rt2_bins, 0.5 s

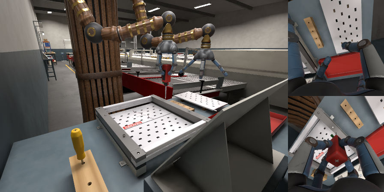R 457 240 283, 2 1 -100, 100 -1 2, 35, tips 0 -28 178, 30 -3 178, 2 27 178, -24 -3 178. L 518 519 239, 0 0 -100, -50 87 0, 54, tips 0 37 179, 144 0 159, 0 -37 179, -146 0 158. Base. Camera 1063 -339 420, -78 53 -33, 56 83 0

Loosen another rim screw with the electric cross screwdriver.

0 112 128 128 128 128 128 228 129 128 128 128 128 128 127 128 128 128 130 127 128 128 128 128 128 128 184 128 128 128 128 128 128 128 128 128 128 128 128 128 128 128
